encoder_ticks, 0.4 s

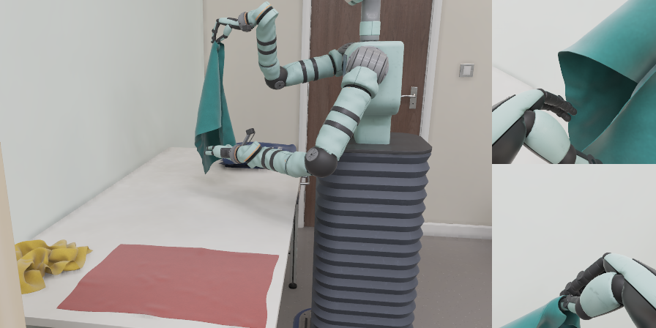R joints 77 1 -26 97 36 -146 100, 528 -3 1374, 60 -16 -79, 76 -21 62, 0, tips 12 31 104, 18 39 105, 3 39 105. L joints 21 28 -42 93 -20 -13 144, 509 34 992, 31 -94 -17, -95 -31 0, 66, tips 13 0 105, 18 -78 106, 3 -78 105. Torso joints 375. Base. Camera 159 1613 1359, 15 -96 -25, -99 -16 0
2923,2065,1757,3154,2458,391,3182,0,12,31,104,18,39,105,3,39,105,2282,2366,1569,3105,1824,1900,3692,66,13,0,105,18,-78,106,3,-78,105,375,0,0,2048

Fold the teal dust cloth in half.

2925,2065,1758,3153,2458,391,3182,0,19,71,79,13,13,86,6,24,95,2311,2326,1551,3062,1776,1889,3736,66,13,0,105,17,-79,106,3,-78,105,375,0,0,2048
